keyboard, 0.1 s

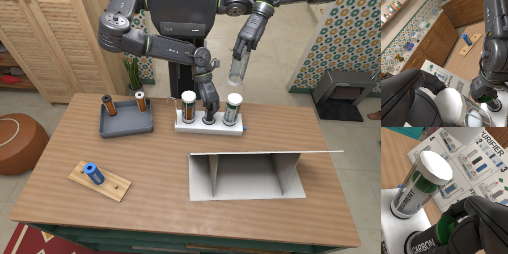R 92 653 582, 0 100 0, 44 0 -90, 31, tips 13 15 104, 20 58 105, 5 58 105, -9 36 47, -18 35 42. L 175 421 615, 0 100 0, 58 0 81, 49, tips 13 -6 104, 20 -68 105, 6 -67 105, -8 -36 47, -18 -35 43. Base. Camera 775, 1 80 59, 100 -2 0

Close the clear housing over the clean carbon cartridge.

R> a1 q1 index 0 2 0 middle 0 2 0 L> x15
